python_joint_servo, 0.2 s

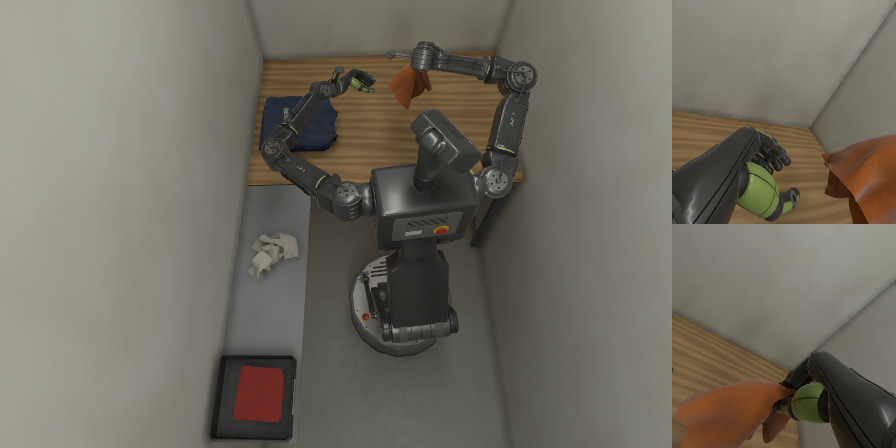R joints 117 25 -87 100 65 -104 88, 528 -96 456, 24 -9 -97, 90 -35 25, 0, tips 13 40 126, 22 53 126, 5 54 129, -12 47 122, -28 48 109. L joints 81 46 -77 87 115 -34 38, 585 67 340, -14 -87 -48, -99 16 0, 30, tips 15 -24 124, 21 -69 125, 4 -70 125, -12 -70 122, -28 -72 109. Torso joints 444. Base. Camera -580 245 1489, 46 1 -89, -10 -99 -7
right.servo_j([2.050, 0.429, -1.510, 1.740, 1.128, -1.809, 1.540])
right.gripper.move(0.000)
right.move_thumb(0.013, 0.040, 0.126)
right.move_index(0.022, 0.053, 0.126)
right.move_middle(0.005, 0.054, 0.129)
right.move_ring(-0.012, 0.047, 0.122)
right.move_little(-0.028, 0.048, 0.109)
left.servo_j([1.420, 0.801, -1.345, 1.527, 2.002, -0.590, 0.668])
left.gripper.move(0.030)
left.move_thumb(0.015, -0.024, 0.124)
left.move_index(0.021, -0.069, 0.125)
left.move_middle(0.004, -0.070, 0.125)
left.move_ring(-0.012, -0.070, 0.122)
left.move_little(-0.028, -0.072, 0.109)
torso.move(0.444)
base.move(0.000, 0.000, 0.000)

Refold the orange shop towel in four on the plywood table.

right.servo_j([2.072, 0.410, -1.552, 1.709, 1.142, -1.800, 1.566])
right.move_thumb(0.020, 0.082, 0.105)
right.move_index(0.019, 0.030, 0.116)
right.move_middle(0.005, 0.037, 0.119)
left.servo_j([1.471, 0.756, -1.397, 1.508, 1.932, -0.550, 0.771])
